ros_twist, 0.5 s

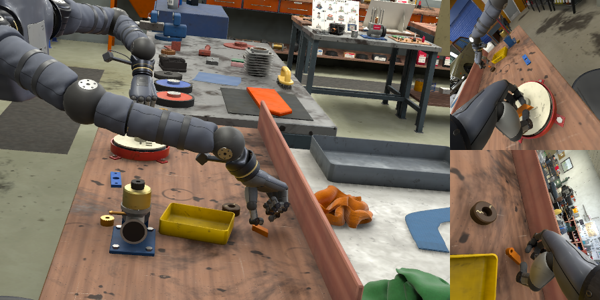R 769 -329 25, 26 -22 -94, 63 78 0, 11, tips 17 28 106, 18 66 108, 6 44 75, -10 40 66, -21 39 60. L 358 156 80, 0 0 -100, -26 96 0, 3, tips 18 -33 106, 18 -59 108, 6 -45 63, -10 -43 56, -22 -42 51. Camera 750 -1790 635, -6 95 -29, 99 10 11

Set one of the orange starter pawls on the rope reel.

right_twist: {linear: {x: 0.000, y: 0.000, z: 0.000}, angular: {x: 0.00, y: 0.00, z: 0.00}}
right_gripper: {position: 0.012}
right_thumb: {thumb_x: 0.000, thumb_y: 0.000, thumb_z: 0.000}
right_index: {index_x: 0.000, index_y: 0.000, index_z: 0.000}
right_middle: {middle_x: 0.000, middle_y: 0.000, middle_z: 0.000}
right_ring: {ring_x: 0.000, ring_y: 0.000, ring_z: 0.000}
right_little: {little_x: 0.000, little_y: 0.000, little_z: 0.000}
left_twist: {linear: {x: -0.005, y: 0.001, z: -0.020}, angular: {x: 0.00, y: -0.01, z: -0.06}}
left_gripper: {position: 0.000}
left_thumb: {thumb_x: 0.000, thumb_y: 0.000, thumb_z: 0.000}
left_index: {index_x: 0.000, index_y: 0.000, index_z: 0.000}
left_middle: {middle_x: 0.000, middle_y: 0.000, middle_z: 0.000}
left_ring: {ring_x: 0.000, ring_y: 0.000, ring_z: 0.000}
left_little: {little_x: 0.000, little_y: 0.000, little_z: 0.000}
